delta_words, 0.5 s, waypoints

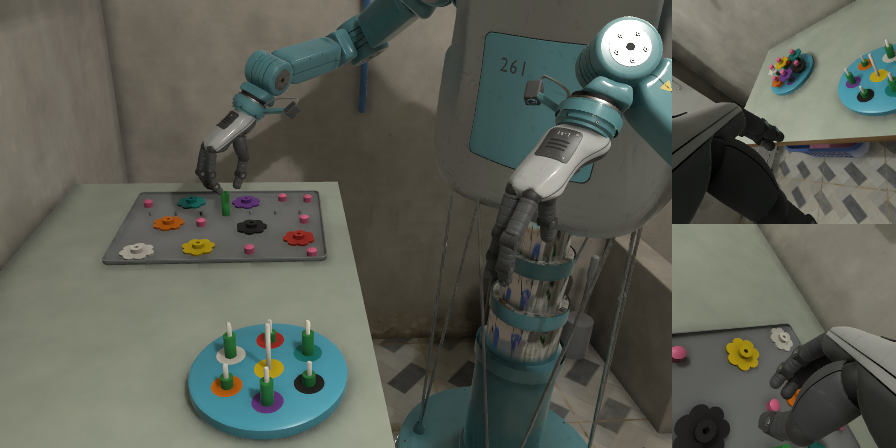R -196 417 998, 0 100 -1, -82 0 -57, 25, tips 15 27 124, 24 67 125, 6 67 126. L 214 299 548, 0 100 0, 69 0 72, 96, tips 15 12 123, 21 -106 124, 4 -106 125. Base. Camera 1290, 1 44 90, 100 -2 0

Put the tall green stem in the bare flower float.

R left 13 down 19 away 52 cw 2 open 1t500499500m500501500 L right 0 tipaway 0 B500500500
